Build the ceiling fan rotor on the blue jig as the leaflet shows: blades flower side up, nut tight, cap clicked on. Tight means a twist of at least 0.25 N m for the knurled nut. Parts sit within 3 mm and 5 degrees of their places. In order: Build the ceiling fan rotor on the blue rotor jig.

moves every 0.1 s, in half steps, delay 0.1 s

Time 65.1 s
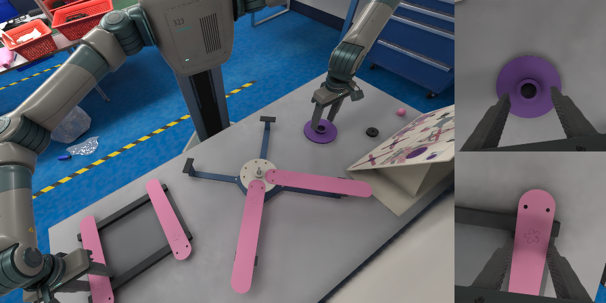C555 R387668261500600500416500446052e351592338 L571661386500600501411500455066e616561450

R501498502500500500490
R499498503500500500490
hold
hold
hold
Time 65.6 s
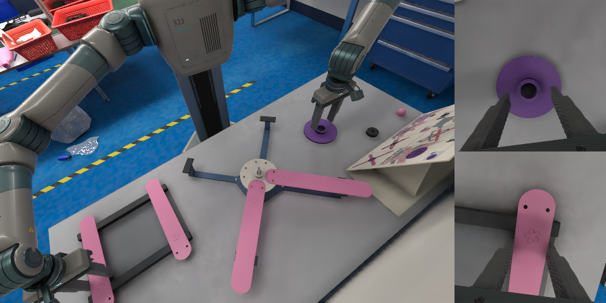C555 R387668261500600500416500446052e351592338 L571661386500600501411500455066e616561450

hold
R501486502
R501470502
R503442505
R510418512500498500500
R534404530500494500500
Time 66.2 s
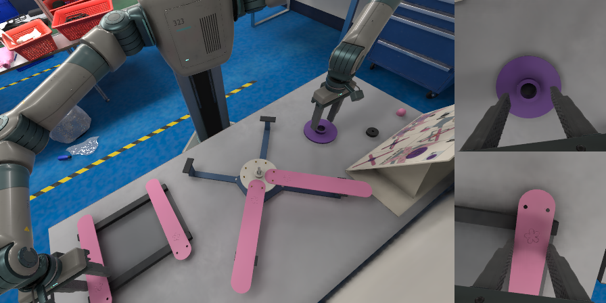C555 R387663261500600500416500446052e350590338 L571661386500600501411500455066e616561450

R560402552500488500500e491456501
R586416573500480500500e496466498
R603434588503472501500e502476499
R611452595503468501500
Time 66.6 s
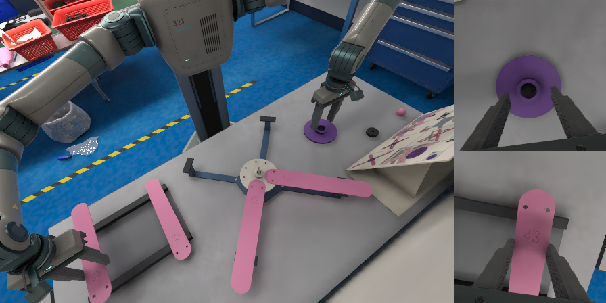C555 R398646270500600499421499439052e347582339 L571661386500600501411500455066e616561451

R616464599503468501500
R617478600502468499500
R619484602503468498500
R619490602503466498500
